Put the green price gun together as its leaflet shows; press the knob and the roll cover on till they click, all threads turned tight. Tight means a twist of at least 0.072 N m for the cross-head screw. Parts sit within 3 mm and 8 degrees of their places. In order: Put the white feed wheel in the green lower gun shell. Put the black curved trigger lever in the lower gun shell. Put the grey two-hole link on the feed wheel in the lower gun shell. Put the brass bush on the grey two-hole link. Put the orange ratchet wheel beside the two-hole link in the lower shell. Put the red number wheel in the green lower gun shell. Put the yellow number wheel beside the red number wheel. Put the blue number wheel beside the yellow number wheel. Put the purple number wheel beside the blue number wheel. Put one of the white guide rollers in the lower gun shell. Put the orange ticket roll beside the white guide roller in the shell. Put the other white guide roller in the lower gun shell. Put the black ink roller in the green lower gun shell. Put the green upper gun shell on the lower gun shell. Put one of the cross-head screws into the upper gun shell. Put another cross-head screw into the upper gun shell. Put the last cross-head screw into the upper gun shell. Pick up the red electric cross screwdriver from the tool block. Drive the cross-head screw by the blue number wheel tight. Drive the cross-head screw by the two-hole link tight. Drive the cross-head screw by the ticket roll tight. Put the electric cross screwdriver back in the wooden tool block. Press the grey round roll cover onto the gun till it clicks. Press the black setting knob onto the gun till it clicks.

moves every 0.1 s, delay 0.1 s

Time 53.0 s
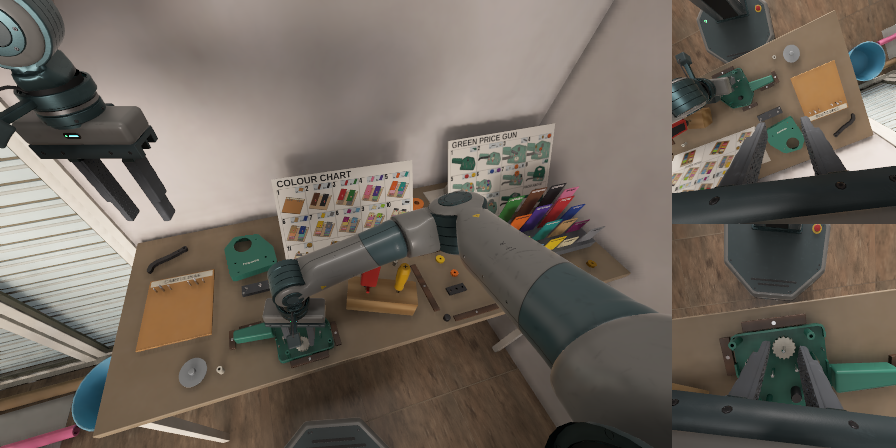C549 R477680311500600493400500500040e557595338 L419585332500600500400500503037e349535287

R532458504499500500487 L455538536500517500500
R551462507500506500500 L456552536500518500500
R567468509500513500500 L458558534501518501500e493528492
R576475509500519500500 L459560533501518501500e495525494
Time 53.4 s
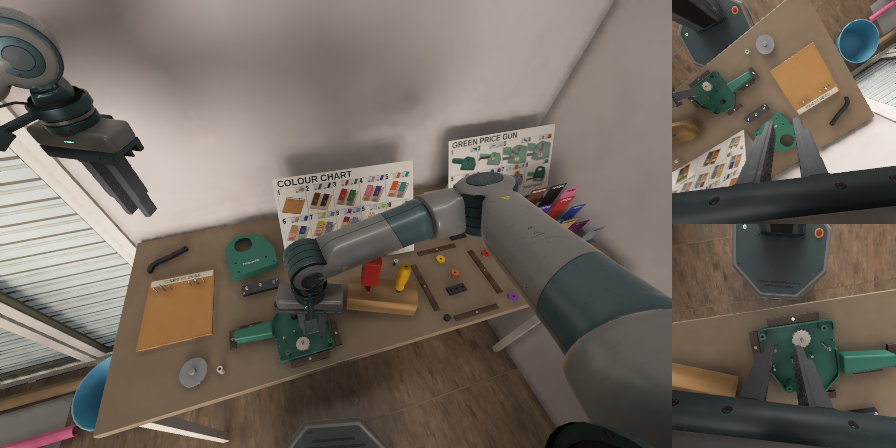C549 R492667313499600493400499505027e574586340 L404600344501600499403501523026e347544283

R580480509500522499500e584479486 L460562532502519501500e497524497
R580485509500523499500 L460563531502519501500e499524499
R580488509501523499500 L459564531502519501500
R581490510501523499500 L459564530501518501500
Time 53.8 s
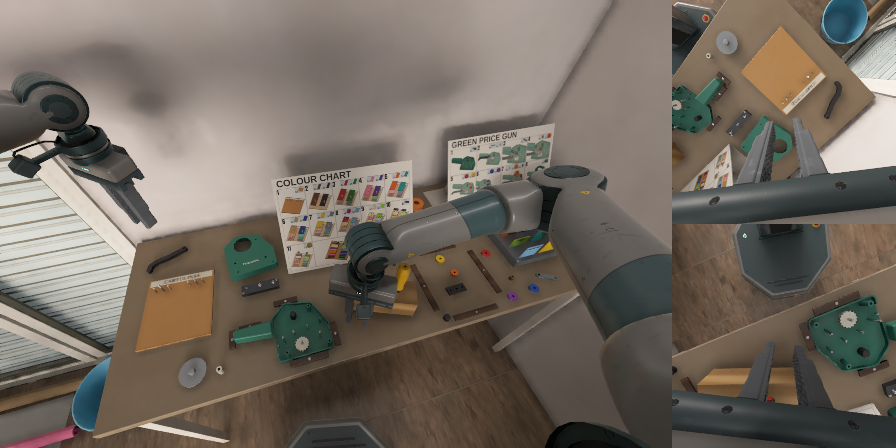C549 R518661317497600494405499531027e603580334 L390621355501600499410501544026e345552282

R582492510501522499500 L460564531501518501500
R582494510500522499500 L462565530501518501500
R582495510500522499500e571478445 L463565530502519501500
R582497511501523499500e566476441 L463566529502519500500
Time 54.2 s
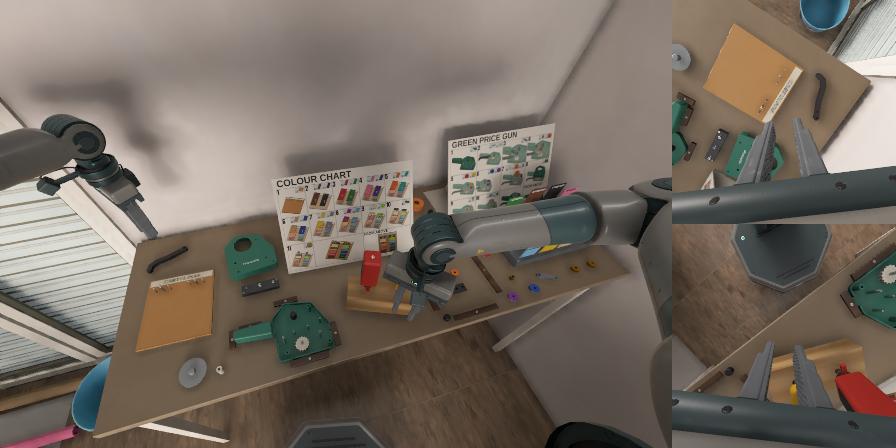C549 R545659321497600496417500555027e631574317 L376643366501600499422501562026e348561287

R582497511501523499500 L464567528502519500500
R581499513501523499500 L465568526502518501500e524531527
R581499515501522499500 L469568524502518501500
R581501517501522498500 L476563519501516501500
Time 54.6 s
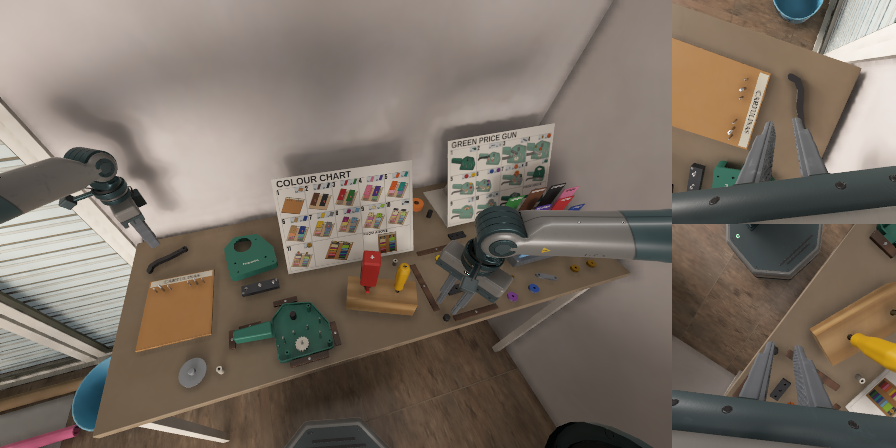C549 R573658327496600497434499575027e650566295 L364666375501600499437501578026e355571295

R581502518500522498500 L483557513501513501500
R580502520500523498500 L491544507502509501500
R579501522501523499500 L496532503
R578501524501523499500 L499518501
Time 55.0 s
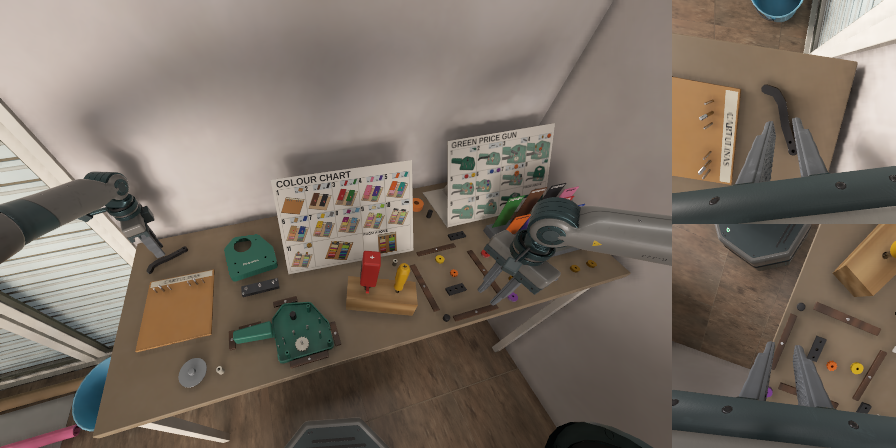C549 R600659334497600498457501590027e658562278 L359683378501600499447501585026e362581300

R578501526501522498500
R577502529501522498500
R576503531501523498500
R574505533501523498500e498498507
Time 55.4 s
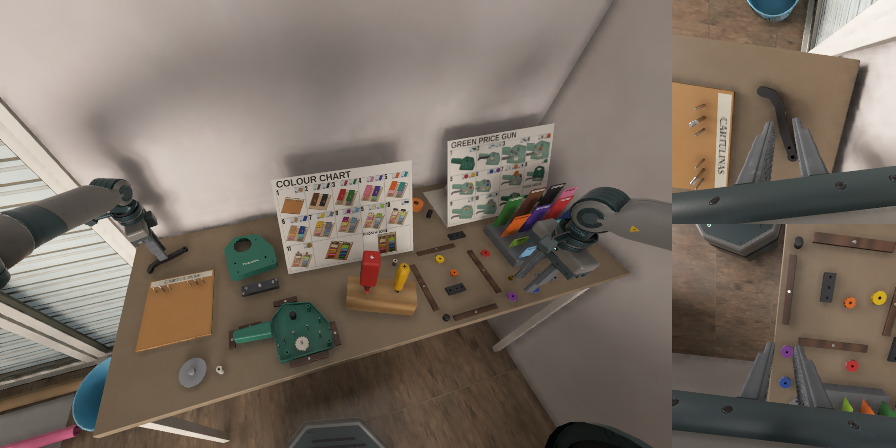C549 R626660344498600499482500598027e661560273 L359685379500600500447500585026e363582301

R574507534501523498500
R572511535501522498500
R570516535501522498500
R560525531500519498500
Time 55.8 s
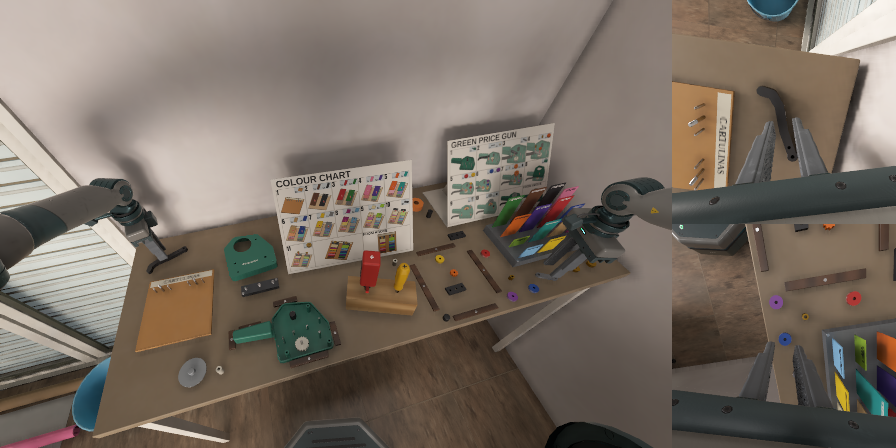C549 R651664356498600500509501600027e658561278 L359685379500600501447500585026e363582300

R548535525500515498500
R529543516
R514547507501504498500
R504541502 L500499498
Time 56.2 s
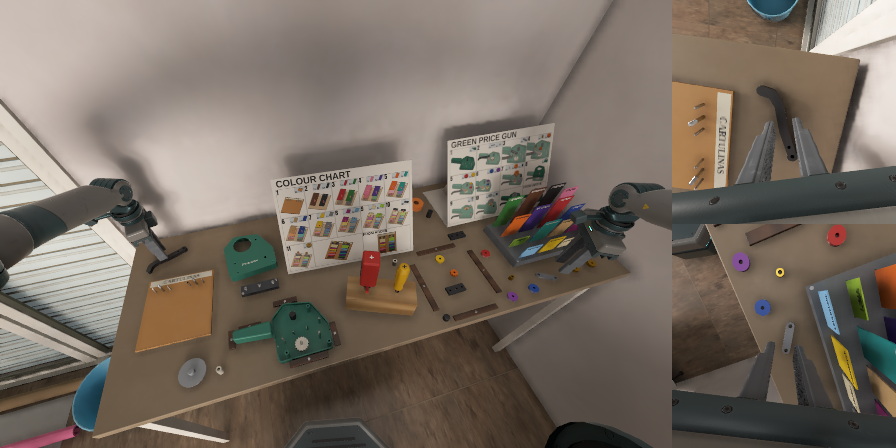C549 R664677363499600499522501598027e652570288 L359685379500600500447500585026e363582300

R500531499
R498518499
hold
hold
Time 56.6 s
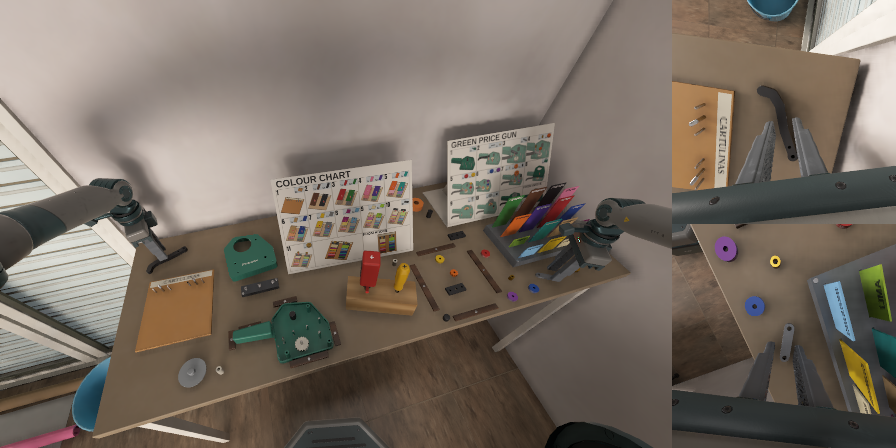C549 R664686363500600500522500597027e650574291 L359685379500600501447500585026e363582300

hold
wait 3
R498498499 L500498498
hold
hold
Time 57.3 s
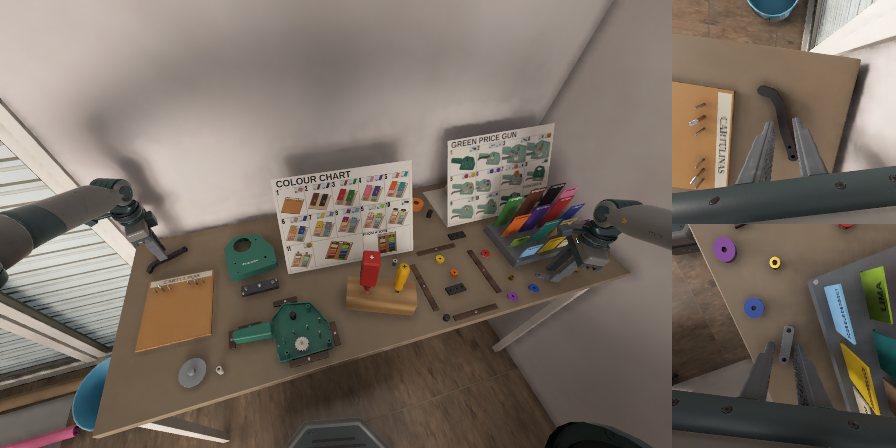C549 R664686363500600500522500597027e650574291 L359684379500600501447500585026e362582300

hold
L497505496
L495510494499500500500
L496512494
L498510497
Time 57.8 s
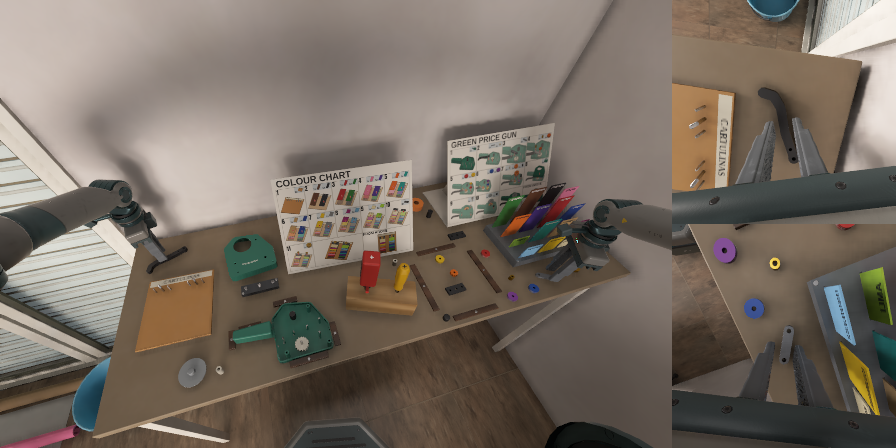C549 R663686363500600500522500597027e650574291 L358687378500600500447500585026e363584300

L499509499
L500508499
L500506499
hold
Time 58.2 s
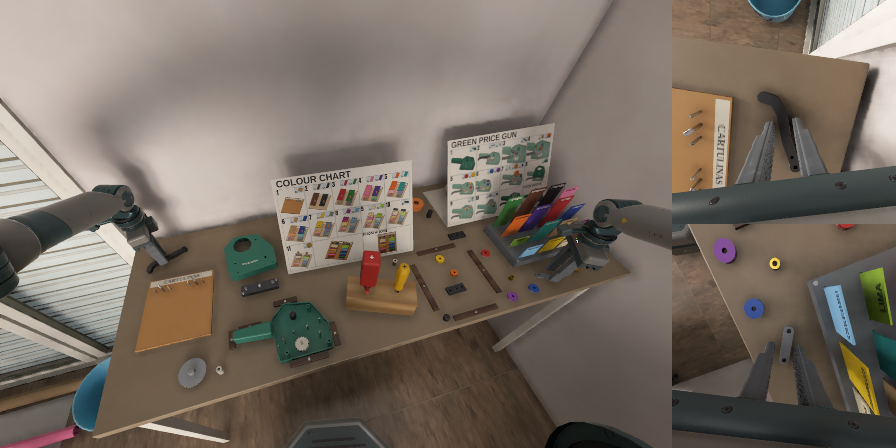C549 R663686363500600500522500597027e650574291 L358690377500600499447501585026e365586301

L500501499
hold
L500500498500500501474
hold
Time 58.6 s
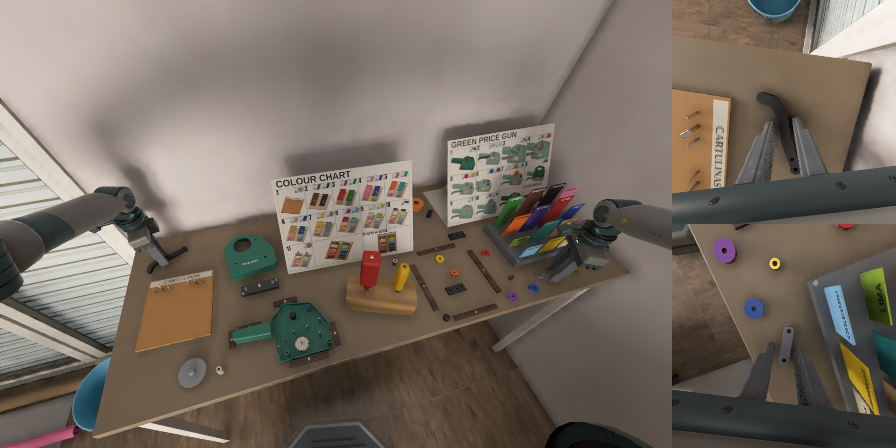C549 R663686363500600500522500597027e650574291 L358691377500600499447501585024e365586301

hold
hold
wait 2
L500485499500500500500e497490501
L501471498e490482497
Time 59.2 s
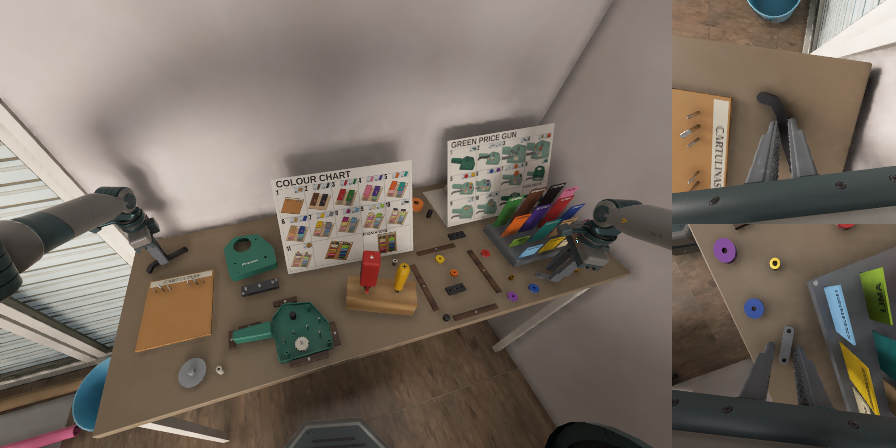C549 R663686363500600500522500597027e650574291 L358691377500600500447500585013e364585300

L506456494501500499500e480473490
R499498498 L514452486
L530456474500501499500
L544464463
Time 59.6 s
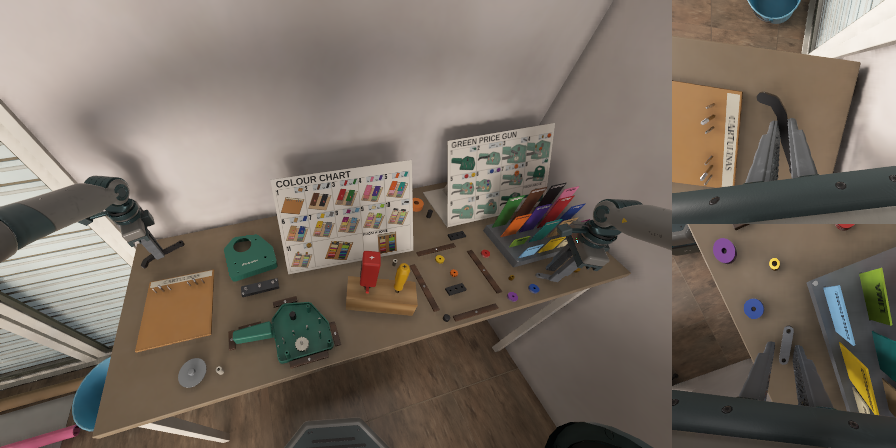C549 R663686363500600500522500597027e650574290 L361677375500600501447499585013e355575294

L555473454499502499500
L560479450499502499500
L562485448499502499500e488491484
L563488448499502499500
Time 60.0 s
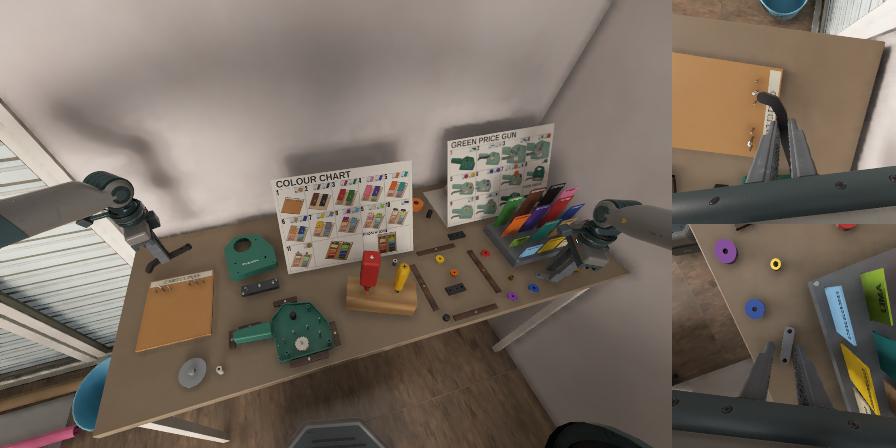C549 R663686363500600500522500597027e650574291 L379668361499600501449499586013e348571285

L564491447499502499500
L564492447499502499500
L564493447499503499500
L563494447
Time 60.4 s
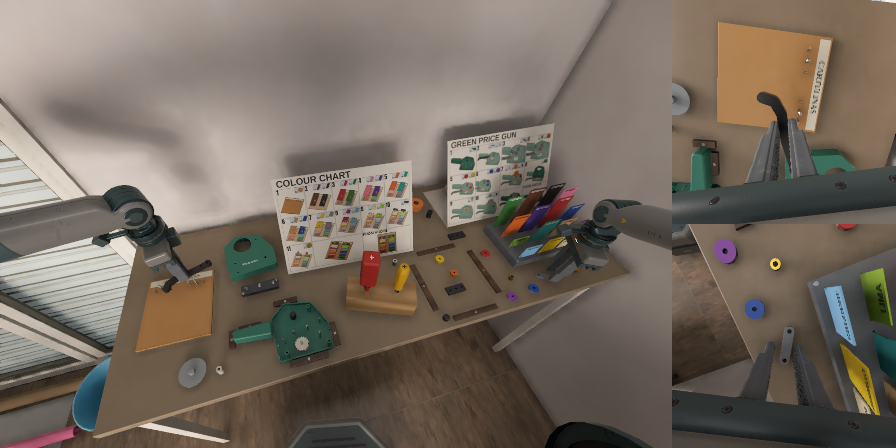C549 R663686363500600500522500597027e650574291 L401665344499600501451499587013e347571283

L563495447499502499500e511509515
L563498448499502499500
L563501448499502499500
L562506448499503500500
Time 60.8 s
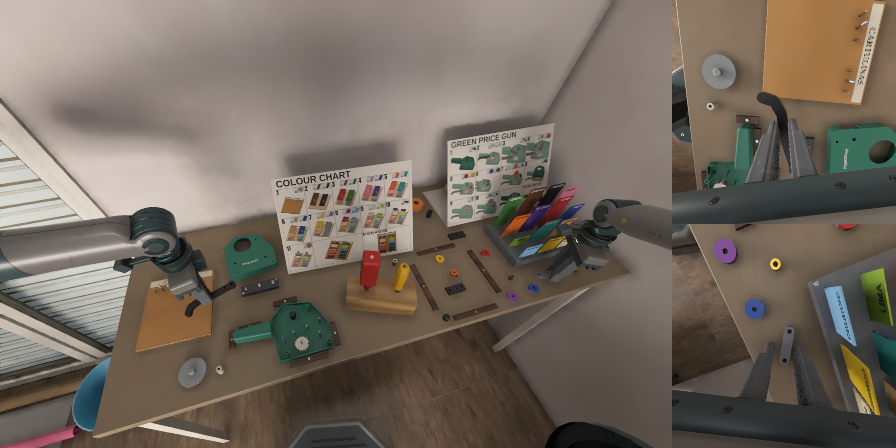C549 R663686363500600500522500597027e650574291 L422663327500600501453499588013e351574288

L561512448
L557517451500502500500
L548524458500502499500
L536528468
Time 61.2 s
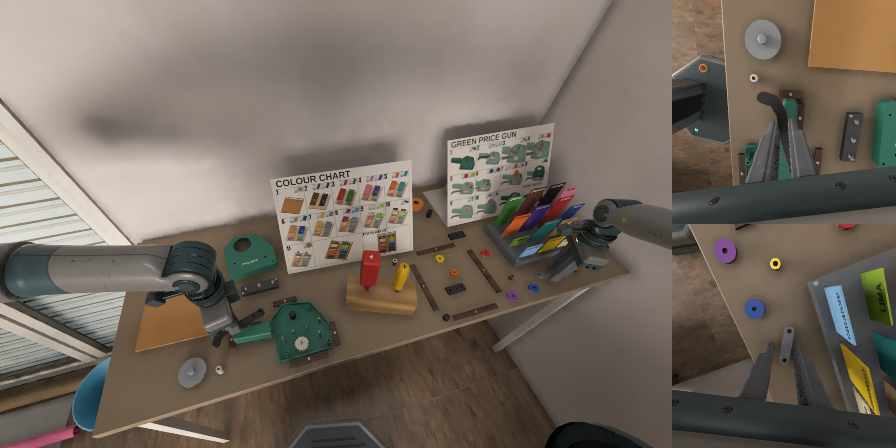C549 R663686363500600500522500597027e650574291 L443668310499600500456499590013e362586298

L521528480e520524507
L510523489e511515503
L502514496e505507500
L500507498
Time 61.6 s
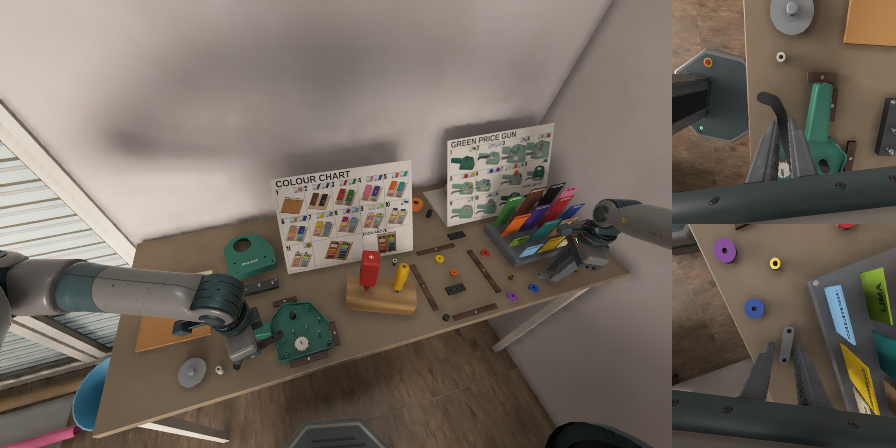C549 R663686363500600500522500597027e650574291 L450677304500600500456500590013e367594299

hold
hold
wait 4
L498499499
hold
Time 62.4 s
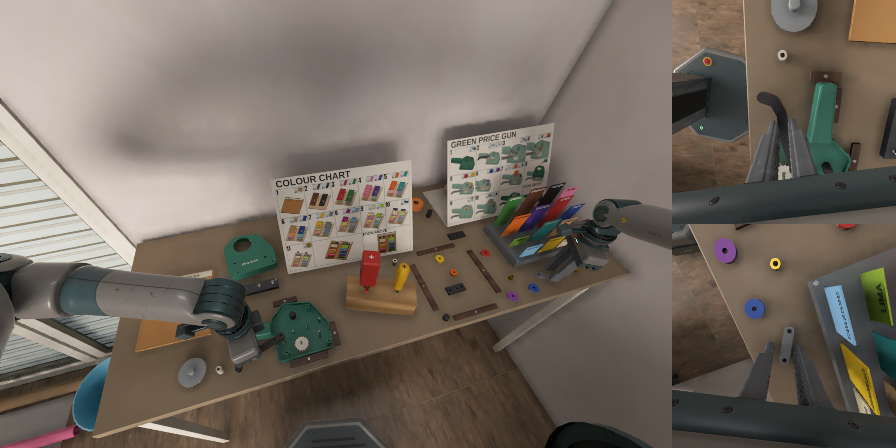C549 R663686363500600500522500597027e650574291 L450678303500600500456500590013e367594299

hold
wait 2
L500501499
L500502499500499500500
L500503499
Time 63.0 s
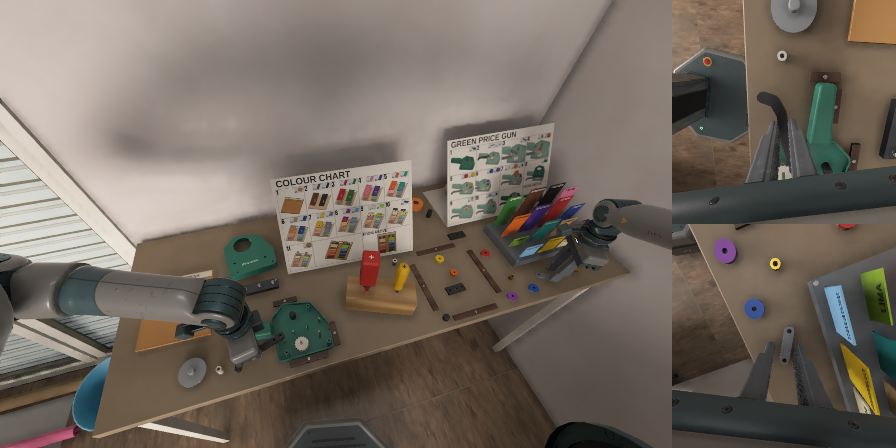C549 R663686363500600500522500597027e650574291 L450678304500600500456500590013e367594299

L499503499
L499503499
hold
L499502499
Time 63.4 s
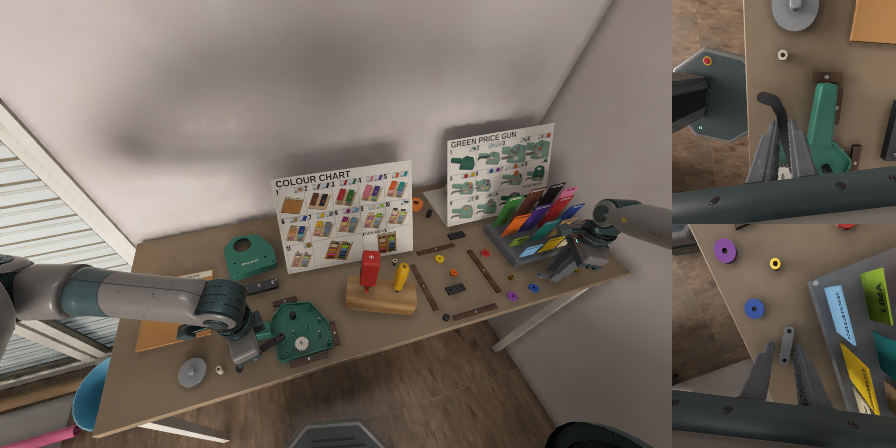C549 R663686363500600500522500597027e650574291 L450679304500600500456500590013e367595299

L499503499
L499504499
L499506499
L499506499
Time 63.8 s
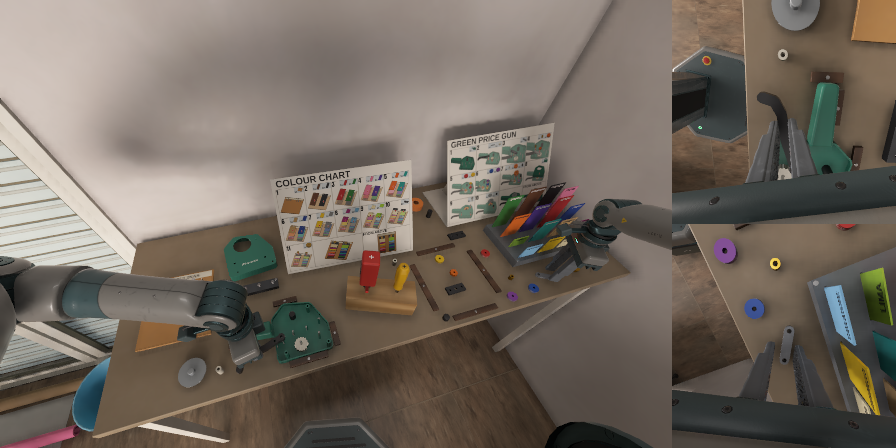C549 R663686363500600500522500597027e650574291 L450681304500600500456500590013e367595298

L499507499
L499506499
L499506499
L499506499
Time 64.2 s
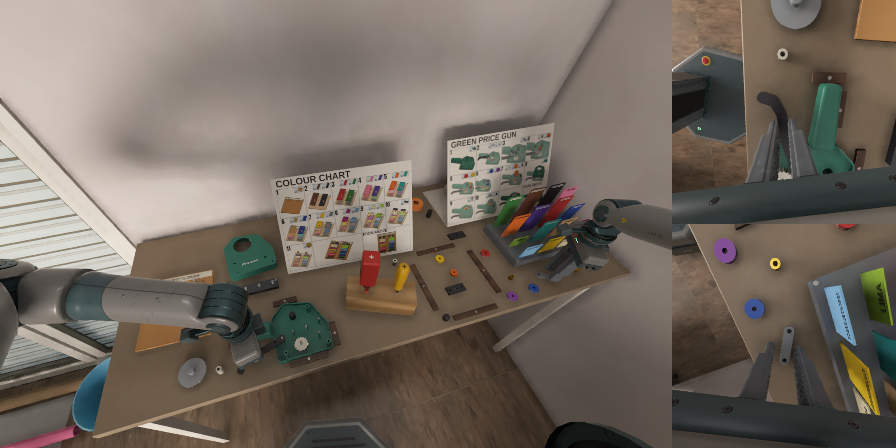C549 R663686363500600500522500597027e650574291 L450683304500600500456500590013e368597298

L499507499
L499507499
L499507499
L499507499
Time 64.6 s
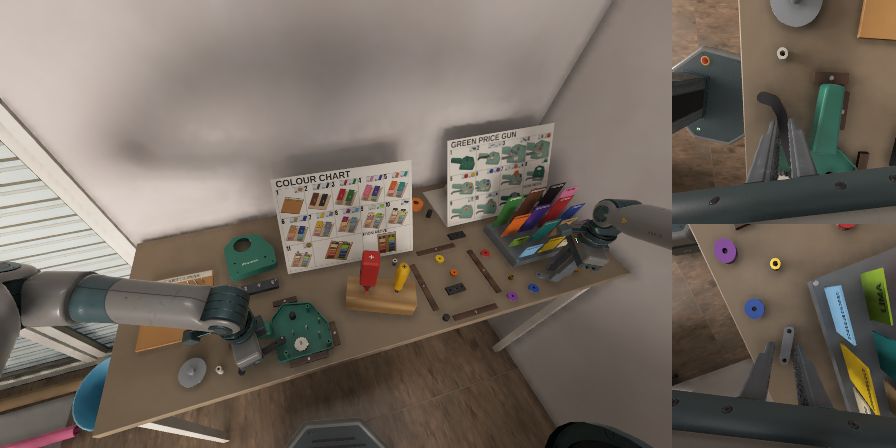C549 R663686363500600500522500597027e650574291 L450686304500600500456500590013e368598297

L499507499
L499507499
L499506499
L499507499
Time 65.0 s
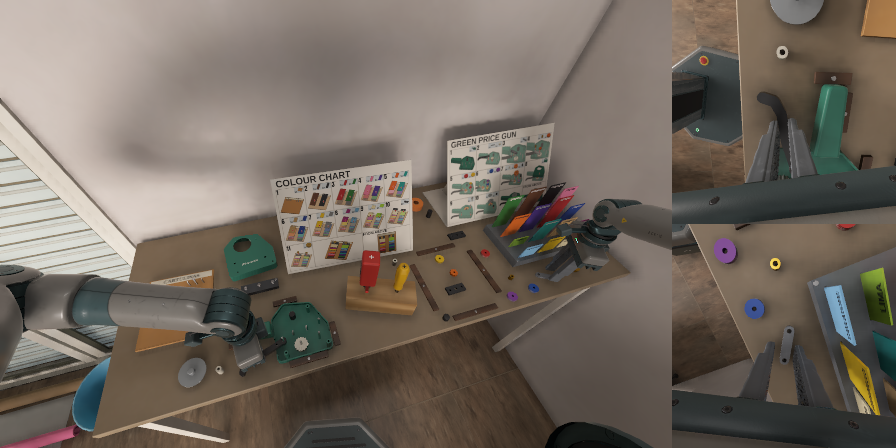C549 R663686363500600500522500597027e650574291 L450688304500600500456500590013e368599297

L499506499
hold
hold
hold
